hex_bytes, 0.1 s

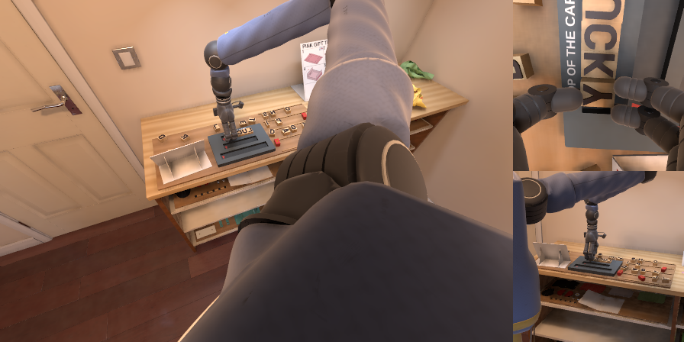R -136 662 755, -1 100 1, 36 1 -93, 28, tips 0 -27 159, 15 24 160, -15 24 160. Base. Head -59 51. Camera 708, 0 78 63, 100 0 0

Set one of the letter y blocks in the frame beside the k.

8067F781A800800800E95800800800800800800800800800800800800800800
